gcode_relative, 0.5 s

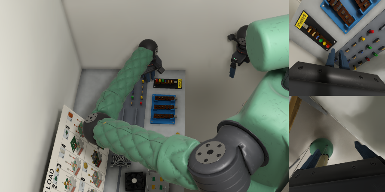R 425 -465 978, 1 1 -100, 1 -100 -1, 110. L 738 -186 909, 0 0 -100, 34 94 0, 14. Base. Camera -105 630 2359, 44 -40 -80, -73 -68 -6

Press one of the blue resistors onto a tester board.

T1 G91 G1 X-0.2 Y-0.2 Z0.0
T2 G91 G1 X52.7 Y-11.7 Z-14.0 A0.2 B-0.1 C-27.9 S13.7
